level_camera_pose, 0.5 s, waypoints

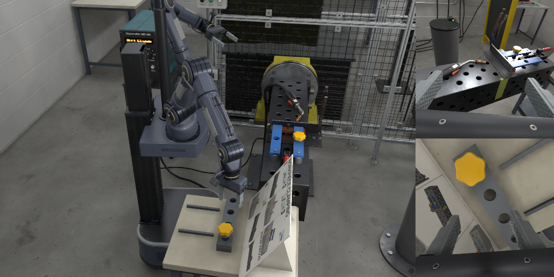R 66 1008 1112, 0 100 1, -80 0 60, 66. L 98 751 2054, 73 30 -61, -63 -6 -78, 110. Base. Camera 1177, -1 55 83, 100 2 0
R517752528500600501420500560066 L524688764573530439437494422110 B500500500

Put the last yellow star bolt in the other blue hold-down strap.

R511755514500600500410500544066 L524688763
